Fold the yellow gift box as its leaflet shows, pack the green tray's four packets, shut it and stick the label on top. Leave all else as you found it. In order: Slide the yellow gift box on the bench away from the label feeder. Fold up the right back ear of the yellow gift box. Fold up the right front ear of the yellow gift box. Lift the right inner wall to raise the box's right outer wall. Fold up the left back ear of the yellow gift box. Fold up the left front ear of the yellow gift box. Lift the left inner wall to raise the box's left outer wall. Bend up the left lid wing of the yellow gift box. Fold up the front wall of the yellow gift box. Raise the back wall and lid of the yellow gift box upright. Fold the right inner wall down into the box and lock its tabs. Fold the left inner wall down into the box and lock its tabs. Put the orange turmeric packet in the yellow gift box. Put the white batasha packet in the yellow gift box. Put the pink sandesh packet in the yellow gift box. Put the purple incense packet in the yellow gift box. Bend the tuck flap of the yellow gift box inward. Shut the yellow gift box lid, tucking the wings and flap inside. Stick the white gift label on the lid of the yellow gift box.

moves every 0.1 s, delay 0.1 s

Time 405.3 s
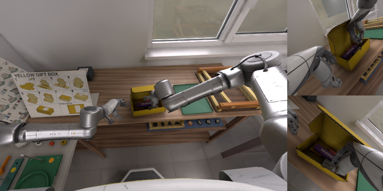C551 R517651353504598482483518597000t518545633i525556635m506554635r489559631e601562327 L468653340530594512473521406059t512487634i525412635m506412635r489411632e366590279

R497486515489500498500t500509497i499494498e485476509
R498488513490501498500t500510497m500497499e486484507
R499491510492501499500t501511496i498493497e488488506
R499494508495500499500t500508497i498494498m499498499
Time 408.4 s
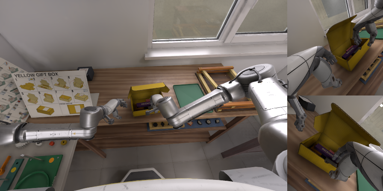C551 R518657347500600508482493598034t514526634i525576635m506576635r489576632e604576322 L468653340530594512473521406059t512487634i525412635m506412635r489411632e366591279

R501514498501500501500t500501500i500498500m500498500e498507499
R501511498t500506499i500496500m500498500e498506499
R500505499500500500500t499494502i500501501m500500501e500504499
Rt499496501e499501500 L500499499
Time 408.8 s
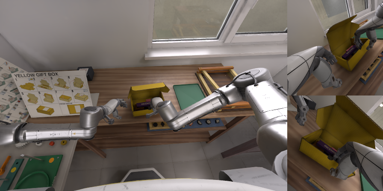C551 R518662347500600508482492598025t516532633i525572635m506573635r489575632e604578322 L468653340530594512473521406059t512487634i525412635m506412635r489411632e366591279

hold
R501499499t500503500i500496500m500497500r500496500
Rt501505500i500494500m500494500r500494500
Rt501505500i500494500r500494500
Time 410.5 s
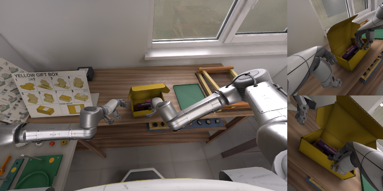C551 R518662347500600508482492598000t518545634i524560634m506561634r488560632e604579321 L468653340530594512473521406059t512487634i525412635m506412635r489411632e366591279

Rt503530484r500494497
Rt503530484m499492497
Rt503530484
Rt503530484i500483492r501496499
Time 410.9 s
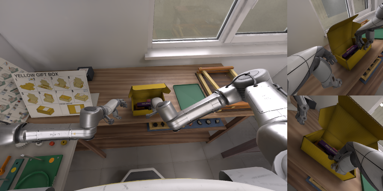C551 R518662347500600508482492598000t518546633i522560634m506559634r488558631e604579321 L468653340530594512473521406059t512487634i525412635m506412635r489411632e366591279

Rt503530484
Rt503530484
Rt503530484i496483493m500493496r500495498
Rt503530484
Rt503530484
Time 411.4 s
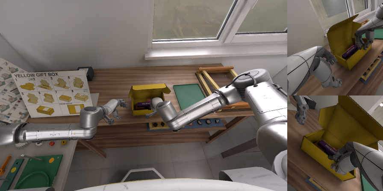C551 R518662347500600508483492598000t518546633i526560634m506559634r489558631e604579321 L468653340530594512473521406059t512487634i525412635m506412635r489411632e366591278

Rt503530484
Rt503530484i497483492
Rt503530485
Rt503530484
Rt503530484
Rt503530484
Rt503530484
Rt503530484m500493497
R500498499t503530484
Rt503530484
Rt503530484
Rt503530484
Rt503530484
R500498499t503530484
R500496500498500500500t503530484i495482491
R500493501496500500500t503530484
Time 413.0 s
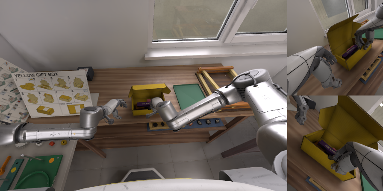C551 R518662347500600508483492598000t518546633i526559635m506559634r489558631e604579321 L468653340530594512473521406059t512487634i525412635m506412635r489411632e366591278

R499491504495500499500t503530484
R499489505493500499500t503530485
R499486507491500499500t503530485
R500485509490500499500t503530485
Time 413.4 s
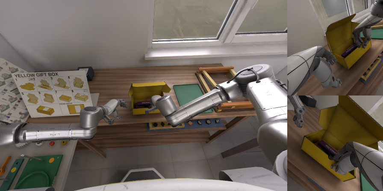C551 R517659349501600500483500598000t518546633i523560634m506559634r489558631e603573323 L468653340530594512473521406059t512487634i525412635m506412635r489411632e366591279

R500485510489500498500t503530485e494471510
R499484511488500498500t503530484e491468511
R498484513487500499500t503530484
R498484514488500499500t502529484
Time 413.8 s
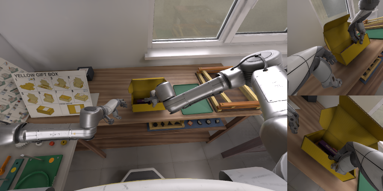C551 R517653352502598483483517597000t518546633i523560634m506559634r489557631e601561327 L468653340530594512473521406059t512487634i525412635m506412635r489411632e366591279

R499486513489501498500t502529484
R499488512490501498500t502529485
R499490511491500499500t502529485
R499491510492500499500t502529485
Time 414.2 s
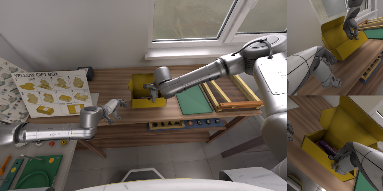C551 R516647358504594466484535592000t518546633i523560634m506559634r489557631e597552330 L468653340530594512473521406059t512487634i525412635m506412635r489411632e366591278

R499493508493500499500t502529485
R500495505495500499500t502529485
Rt502529485
R501498500t502529485
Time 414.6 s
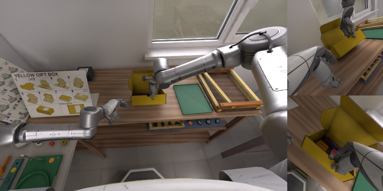C551 R516645361505589455484545588000t518546633i523560634m506559634r489557631e593548332 L468653340530594512473521406059t512487634i525412635m506412635r489411632e366591278

Rt502529485
Rt502529485
Rt501529485
Rt501529485
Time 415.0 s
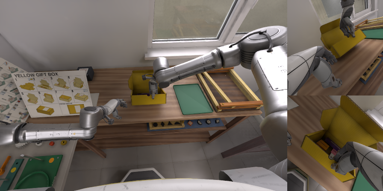C551 R516644361505589455484545588000t518546633i523560634m506559634r489557631e593547332 L468653340530594512473521406059t512487634i525412635m506412635r489411632e366591278

Rt501529485
Rt501529485
Rt501529485
Rt501528485
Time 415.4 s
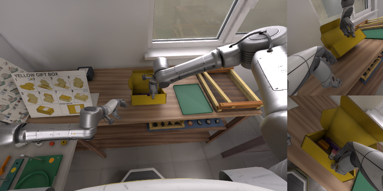C551 R516644361505589455484545588000t518546633i523560634m506559634r489557631e593547332 L468653340530594512473521406059t512487634i525412635m506412635r489411632e366591278

Rt501528485i499482492
Rt501528486
R501501497502500500500t501528485i498483492
R501504492506500500500t501529485i496484492
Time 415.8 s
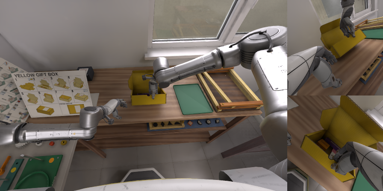C551 R516644361505589455484545588000t518546633i526560635m506559634r489557631e593547332 L468653340530594512473521406059t512487634i525412635m506412635r489411632e366591278

R502507487509500501500t501529485e507507497
R502509484511499501500t501529485
R503511483513499502500t501529485
R503513482514500502500t501529486
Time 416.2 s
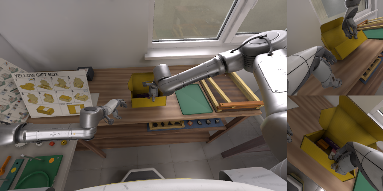C551 R517648358505594467484534593000t518546633i527560634m506559634r489557631e597551330 L468654340530594512473521406059t512487634i525412635m506412635r489411632e366591278

R503514483514500502500t501529485
R502514485513500502500t501529485
R501514487512500502500t501529485
R501514488511499501500t501529485
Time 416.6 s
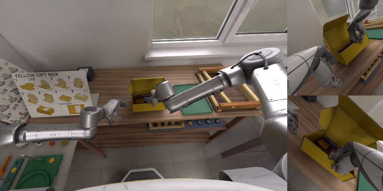C551 R517654352502599487483513598000t518546633i527559634m506559634r489558631e602563327 L468654340530594512473521406059t512487634i525412635m506412635r489411632e366591278

R501512490510499501500t501529485
R501510492508500501500t501529485i495483492e501518495
R501508493506500501500t501529485e500512497
R501506495505500501500t501529485
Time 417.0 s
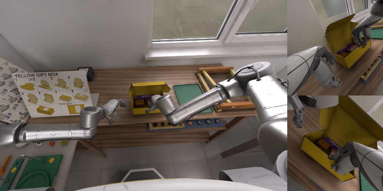C551 R518660348501600502482498598000t518546633i526559634m506559634r489557631e603573324 L468653340530594512473521406059t512487634i525412635m506412635r489411632e366591278

R501504496504500501500t501528486m499493496
R501502497t501528486
R501501498501500500500t500515494i498491496m500496498r500498499
Rt500501500i500499500m501500500r500499500
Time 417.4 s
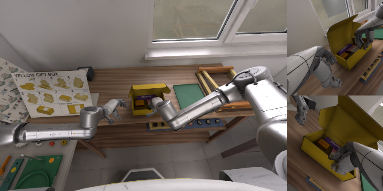C551 R518662347500600508482492598000t518546633i526560634m506559634r489557631e603577322 L468653340530594512473521406059t512487634i525412635m506412635r489411632e366591279

Rt500499500i500501500m501501500r500501500
Rm500501500
Rt500500499i500501500m500501500r500501500
Ri500501500m500501500r500502500
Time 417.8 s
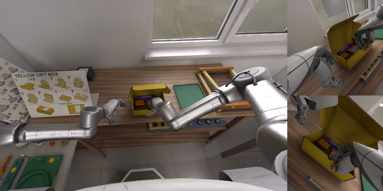C551 R518662347500600508482492598002t517543633i526561635m507560634r489559631e603577322 L468653340530594512473521406059t512487634i525412635m506412635r489411632e366591279

Rt499496500i500505500m500505500r500505500
Rt498488500i500509500m500509500r500509500
Rt497485501i499512501m500512501r500513500
Rt498486501i499512501m500511501r500513500
hold
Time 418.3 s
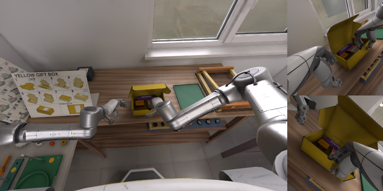C551 R518662347500600508482492598021t516533634i526571635m507570635r489568631e603577322 L468653340530594512473521406059t512487634i525412635m506412635r489411632e366591279

Ri500502500
Rt500499500
hold
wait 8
R500496499t500498500i500502500m500502500r500502500
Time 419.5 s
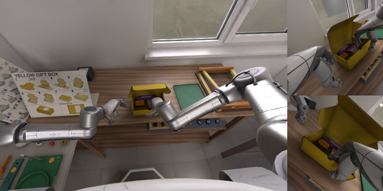C551 R518662347500600508482492598036t514525634i525577635m507576635r489577631e603577322 L468653340530594512473521406059t512487634i525412635m506412635r489411632e366591279

R500489499
R500482498t500497500i500503500m500503500r500503500
R500477497t499496500i500503500m500504500r500504500e502484504
R500474494t500497500m500503500r500503500e502483504
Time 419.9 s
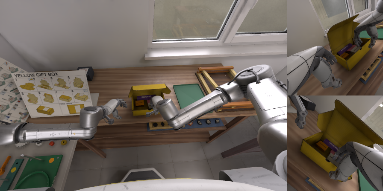C551 R518657347500600508482492598041t514522634i525580635m507579635r489580631e604575322 L468653340530594512473521406059t512487634i525412635m506412635r489411632e366591279

R501473490t499496500i500503500m500504500r500504500e504485502
R501478490e503489501
R501489494e501494501
Re500497501
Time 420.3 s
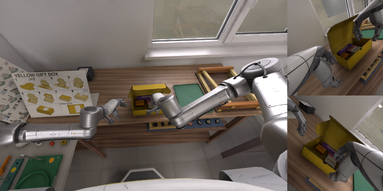C551 R518647344500600508482492598049t513518634i525583635m507584635r489584631e605569323 L468653340530594512473521406059t512487634i525412635m506412635r489411632e366591279

hold
hold
hold
R521496502503499502500 L501494509503498501500t500498500i500502500m500502500r500502500
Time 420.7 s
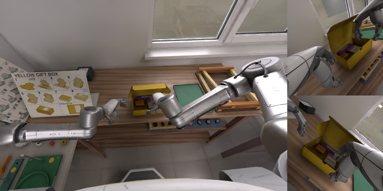C551 R518647344500600508482492598049t513518634i525583635m507584635r489584631e605568324 L468653340530594512473521406059t512487634i525412635m506412635r489411632e366591279

R542492506505498503500e545486473 L501488519506496501500t501495500i500505500m500505500r500505500
R552491508505497504500e552479465 L502486522507495501500t501490500m500502500
R551492508505497504500e548480462 L502486522507495502500t500499500i500501500r500501500
R549492507506497504500e543480460 L501486523507495502500t500499500i500502500m500501500r500500499
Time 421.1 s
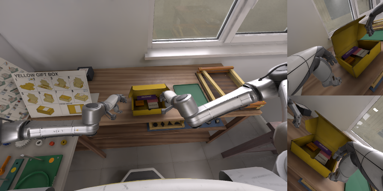C551 R535644347495599515480485597049t513518634i525583635m507584635r489584631e620563314 L468649348528594521478528407049t513480634i525416635m506415635r489416632e367592281

R545492507505497504500 L500487523508495501500t500502500i500501500
R537493510505498504500 L500488521508495501500
R528495514505498504500 L500488519508495502500i500499500e509504509
R519495520506497504500 L500489517507496502500
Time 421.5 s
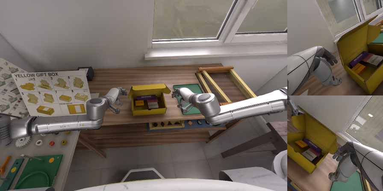C551 R552641351489597522477476594049t513518634i525583635m507584635r489584631e637555297 L468643359524591534484538409049t513482634i525417635m506416635r489415631e371594284

R511495527506497504500 L501492514506497501500
R505495535507497505500e499505501 L500493511504497501500
R502495540509496506500e497512503 L501494509503498500500
R501495535508496505500e497513503 L503495508503498500500
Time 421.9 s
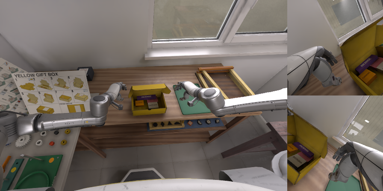C551 R557639365481593531474465590049t513518634i525583635m507584635r489584631e639555293 L469640365520589541488544411050t513482634i525416635m506416635r489415631e374595287

R500496526506497504500 L505495507
R497497518505498503500 L507495506502499500500
R493497513503499502500 L508496505
R486497509502500501500 L508498504
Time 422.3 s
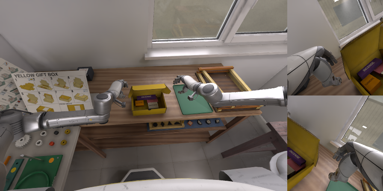C551 R556638376475589537472457586049t513518634i525583635m507584635r489584631e638560293 L471638369520587544489547412050t513482634i525416635m506416635r489415631e377596289

R481496506 L508498504
R475497503e487502518 L508499503
R472498500e484503520 L509499501e508499509
R476500496e487505515 L510500498500502500500e507499507
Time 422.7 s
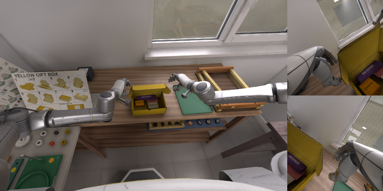C551 R547637379474589538473455585049t513518634i525583635m507584635r489584631e634562299 L475638371520587544489547412050t513482634i525416635m506416635r489415631e380597292

R483501493500499500500e492504509 L511500497499504499500
R487502491499496502500 L509500497498507496500
R488501492497493504500 L506499499497511494500
R490500494496489505500 L503499499497513494500
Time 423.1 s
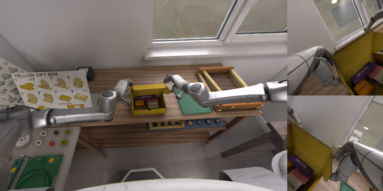C551 R540638377471589536470456585049t513518634i525583635m507584635r489584631e631564302 L480638370526588541484546412050t513482634i525416635m506416635r489415631e382597294

R492499496496486506500 L502499499497513494500
R493499497495485507500t500501500 L502499500497512494500
R494499498494486507500 L502498500496512493500t500499500
R495500498494486506500 L503499500496512493500
